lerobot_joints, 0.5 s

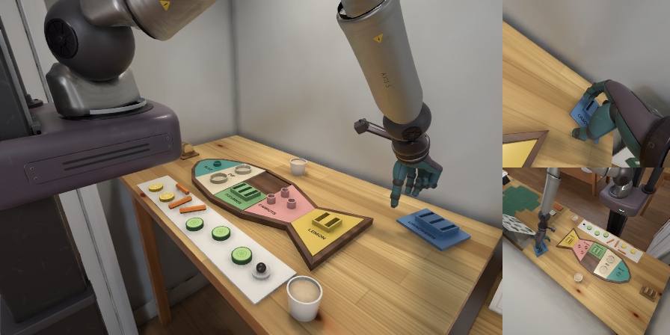R joints 55 69 29 81 2 6 -50, 592 -292 79, 0 0 -100, 100 -4 0, 71, tips 15 4 125, 23 89 126, 6 90 126, -10 40 66, -22 39 60. Torso joints 873. Base. Camera -48 -497 413, 58 70 -40, 76 -65 -2
{"j1.pos": 54.8, "j2.pos": 69.4, "j3.pos": 28.7, "j4.pos": 80.7, "j5.pos": 1.9, "j6.pos": 5.8, "j7.pos": -50.0, "grip.pos": 74, "thumb_x.pos": 15.3, "thumb_y.pos": 3.5, "thumb_z.pos": 124.9, "index_x.pos": 23.4, "index_y.pos": 89.2, "index_z.pos": 125.6, "middle_x.pos": 6.4, "middle_y.pos": 89.9, "middle_z.pos": 125.6, "ring_x.pos": -10.0, "ring_y.pos": 40.3, "ring_z.pos": 65.8, "little_x.pos": -21.7, "little_y.pos": 39.1, "little_z.pos": 59.6, "t1.pos": 872.7, "forward.pos": 0.0, "left.pos": 0.0, "turn_left.pos": 0.0}

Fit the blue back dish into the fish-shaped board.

{"j1.pos": 43.1, "j2.pos": 73.8, "j3.pos": 13.1, "j4.pos": 65.1, "j5.pos": 11.8, "j6.pos": 6.6, "j7.pos": -34.4, "grip.pos": 74, "thumb_x.pos": 15.4, "thumb_y.pos": 3.6, "thumb_z.pos": 124.9, "index_x.pos": 23.5, "index_y.pos": 90.2, "index_z.pos": 125.6, "middle_x.pos": 5.9, "middle_y.pos": 89.8, "middle_z.pos": 125.4, "ring_x.pos": -10.1, "ring_y.pos": 40.4, "ring_z.pos": 65.6, "little_x.pos": -21.3, "little_y.pos": 39.2, "little_z.pos": 59.5, "t1.pos": 872.7, "forward.pos": 0.1, "left.pos": 0.0, "turn_left.pos": 0.0}
